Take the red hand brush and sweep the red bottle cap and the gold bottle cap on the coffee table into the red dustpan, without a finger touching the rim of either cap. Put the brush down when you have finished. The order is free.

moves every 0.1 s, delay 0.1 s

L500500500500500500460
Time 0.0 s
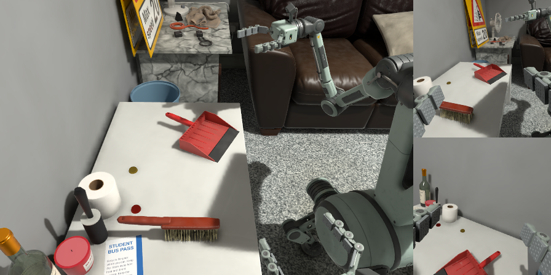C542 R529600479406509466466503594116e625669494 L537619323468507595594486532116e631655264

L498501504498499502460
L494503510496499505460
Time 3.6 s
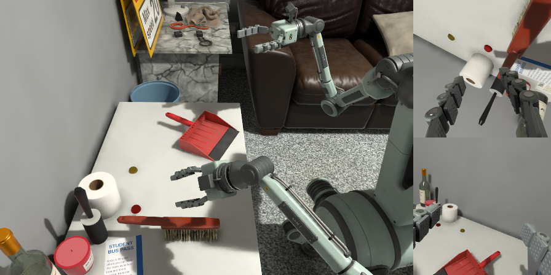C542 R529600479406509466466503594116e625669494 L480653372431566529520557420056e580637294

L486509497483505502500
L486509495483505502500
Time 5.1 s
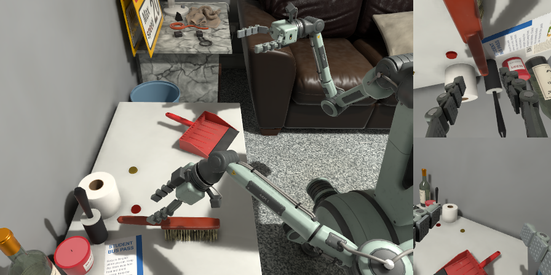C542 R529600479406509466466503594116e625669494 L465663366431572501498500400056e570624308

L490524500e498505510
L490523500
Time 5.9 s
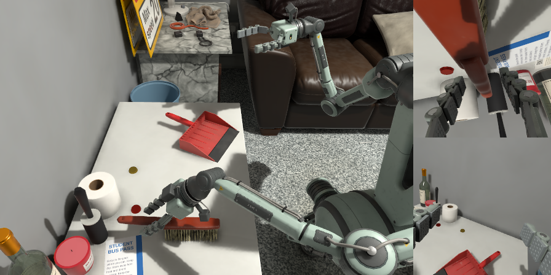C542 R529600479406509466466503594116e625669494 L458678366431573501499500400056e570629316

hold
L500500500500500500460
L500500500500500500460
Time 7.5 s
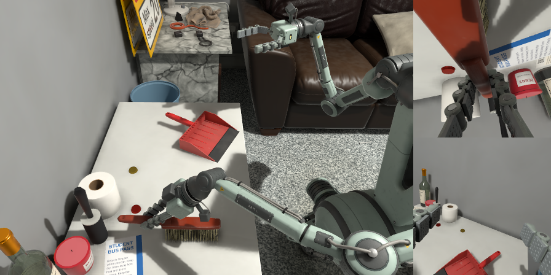C542 R529600479406509466466503594116e625669494 L459675366431572505493500400021e570629313

L509486504500515499500
L511489504500517500500
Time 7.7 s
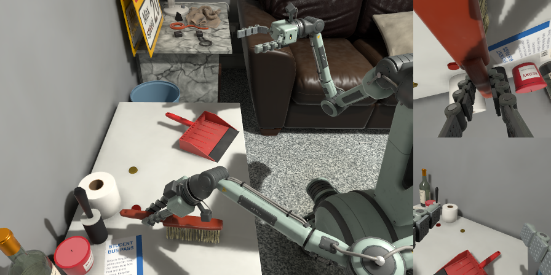C542 R529600479406509466466503594116e625669494 L460673367432572510486500401021e570628311

L513492504500518500500
L514494504500518499500
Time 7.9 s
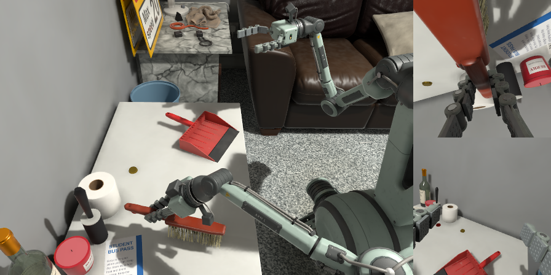C542 R529600479406509466466503594116e625669494 L464670368434572521469500405021e572628304

L514495504500518499500e504495484
L514496504500518499500
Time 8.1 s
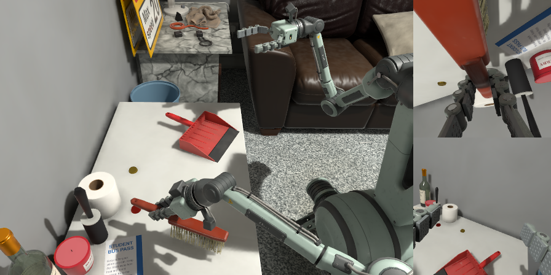C542 R529600479406509466466503594116e625669494 L467669369438572530456500410021e574627300

L514496503500518499500
L516497503499518499500
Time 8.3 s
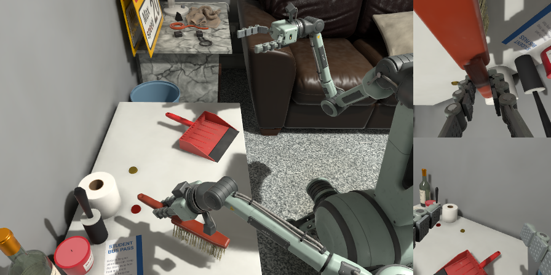C542 R529600479406509466466503594116e625669494 L470668370443572539444500417021e575627297

L516498502499518499500
L516498502500518499500
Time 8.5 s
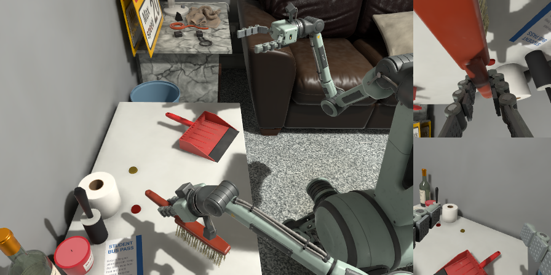C542 R529600479406509466466503594116e625669494 L474668370449573546433500425021e576628295

L517498501500518500500
L517498501499518500500
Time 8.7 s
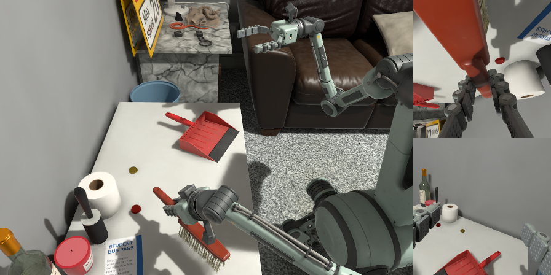C542 R529600479406509466466503594116e625669494 L477668371454572551426501433021e577628295

L517499501499518500500
L518500501499518499500
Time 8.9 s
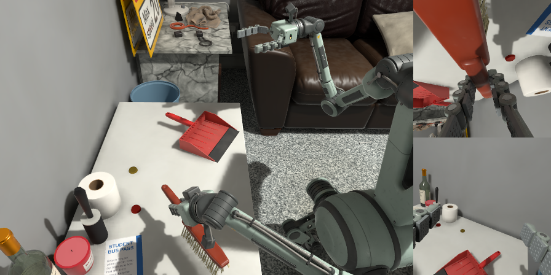C542 R529600479406509466466503594116e625669494 L480667371461572557417500444021e577629293

L519500500500518499500
L518499499500518500500
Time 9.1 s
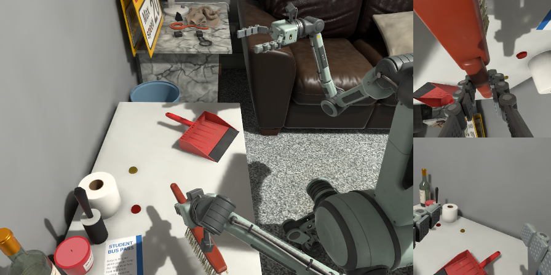C542 R529600479406509466466503594116e625669494 L485668371470572562410500456021e578630293

L518500498499518500500
L519501499499518500500e498497502
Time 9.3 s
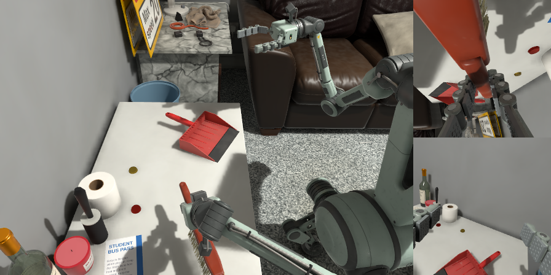C542 R529600479406509466466503594116e625669494 L489667370480572567404500472021e578631293

L520502498499518500500e497496502
L519502496499518500500
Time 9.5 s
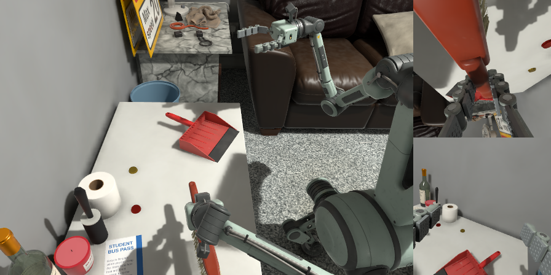C542 R529600479406509466466503594116e625669494 L493668370487572568402500482021e578630293

L519502496499518499500
L519502496499518499500
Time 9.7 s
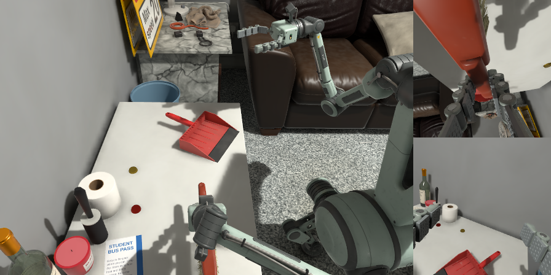C542 R529600479406509466466503594116e625669494 L498669369500572569400500499021e577630295

L519503496499518500500
L519504495499518500500
